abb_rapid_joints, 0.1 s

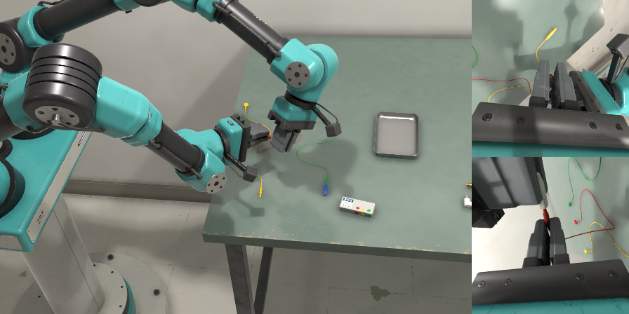R joints -5 51 110 136 46 89, 646 35 910, 68 68 -26, -19 -19 -96, 5. L joints -17 62 60 8 77 -27, 701 -1 915, -36 -35 -87, -61 -61 50, 8. Camera 875 -973 1853, -20 69 -70, 98 19 -9
T_ROB_R: MoveAbsJ [-4.7,50.6,109.8,136.4,45.9,89.4], vmax, fine, tool0;
T_ROB_R: g_MoveTo 4.8;
T_ROB_L: MoveAbsJ [-17.2,61.6,60.5,8.2,77.4,-27.0], vmax, fine, tool0;
T_ROB_L: g_MoveTo 7.9;

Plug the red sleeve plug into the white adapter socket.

T_ROB_R: MoveAbsJ [-4.4,50.5,109.3,135.7,45.5,90.0], vmax, fine, tool0;
T_ROB_R: g_MoveTo 0.0;
T_ROB_L: g_MoveTo 0.5;
